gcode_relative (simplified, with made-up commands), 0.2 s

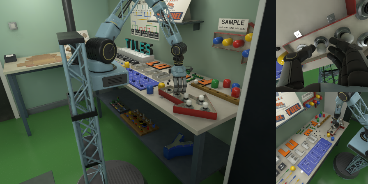R 553 -45 79, 0 -1 -100, -31 -95 1, 42, tips 0 -34 176, 30 31 178, 0 31 178, -30 30 178. Camera -162 -1074 630, 34 84 -42, 92 -39 -4

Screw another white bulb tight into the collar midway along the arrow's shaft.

G91 G1 X0.2 Y0.1 Z-0.1 A0.0 B0.5 C20.8 S41.8
